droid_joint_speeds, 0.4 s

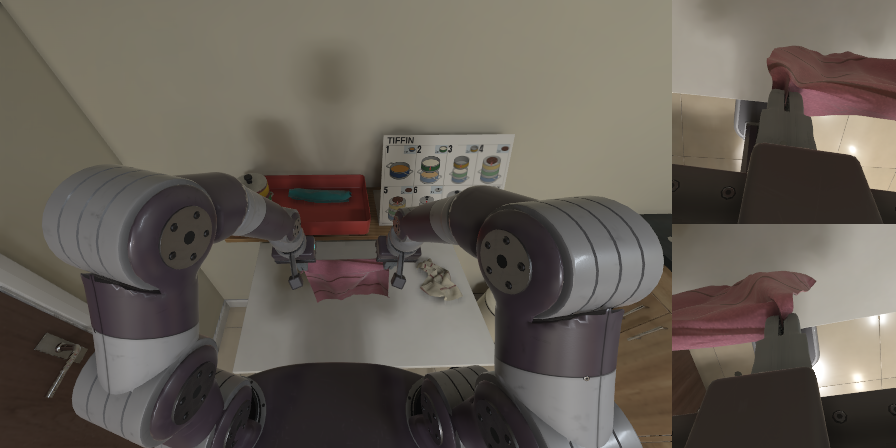R joints -8 -9 36 113 0 26 9, 393 -141 448, 24 3 -97, 0 -100 -4, 2. L joints -17 6 14 124 1 23 16, 390 88 447, 22 -8 -97, -1 -100 8, 2. Torso joints 894. Base. Head 0 48. Camera 24 0 1019, 67 0 -75, 0 -100 0

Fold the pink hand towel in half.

[0.00, -0.09, -0.11, 0.00, -0.01, 0.16, 0.01, 1.00, 0.00, -0.10, -0.09, -0.02, -0.02, 0.17, 0.02, 1.00, -0.001, 0.000, 0.000, 0.000, 0.00, 0.00]
